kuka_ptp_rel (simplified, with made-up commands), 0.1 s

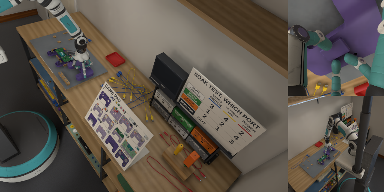R joints 12 58 95 0 27 -8, 589 -113 853, 0 0 -100, 100 -8 0, 32, tips 0 -24 133, 101 -33 139, 14 20 132, -14 19 133, -104 -34 137. Torso joints 829. Base. Camera 40 -1109 1983, 51 37 -78, 73 -66 17

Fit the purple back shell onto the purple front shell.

PTP_REL {A1 -0.12, A2 -1.53, A3 0.85, A4 0.00, A5 0.67, A6 0.12}
GRIP(17.3)
SET_index({index_x -2.3, index_y 0.7, index_z 1.9})
SET_little({little_x -2.6, little_y -1.0, little_z -1.6})
